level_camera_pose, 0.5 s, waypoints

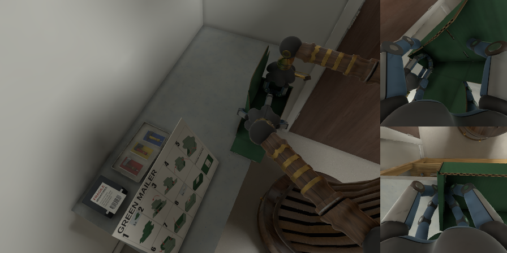R 347 947 745, 3 100 7, -95 5 -31, 11, tips 0 -18 176, 13 2 174, 2 13 173, -16 -3 175. L 250 894 560, 23 71 66, -28 70 -65, 147, tips 0 84 180, 84 0 179, 0 -82 180, -86 0 179. Base. Camera 972, -6 86 50, 100 7 0
R587737436503600507405505469011t500500500i500500500m500500500r500500500 L562723390523571566472570435147t500500500i500500500m500500500r500500500 B500500500

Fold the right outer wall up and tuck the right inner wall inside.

R587740436503600507405505469000t500519487i475498482m498476483r526503481 L563715375531572562466569436162t500508499i508500500m500491499r494500500
